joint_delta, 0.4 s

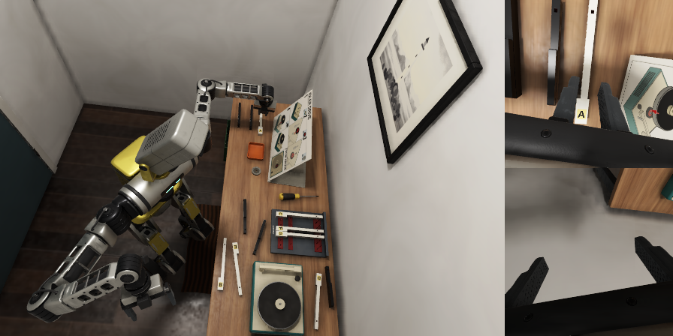R joints 112 78 -71 126 -86 111 -101, 357 -343 315, 40 -15 -91, 53 85 9, 110. L joints 96 130 -96 94 -108 87 82, 73 694 91, -12 22 -97, 89 46 0, 25. Torso joints 388. Base. Camera 581 -343 1404, -23 47 -85, 80 59 11

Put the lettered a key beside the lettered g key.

R500500500499500500500500 L519478461386491463491500 B500500500
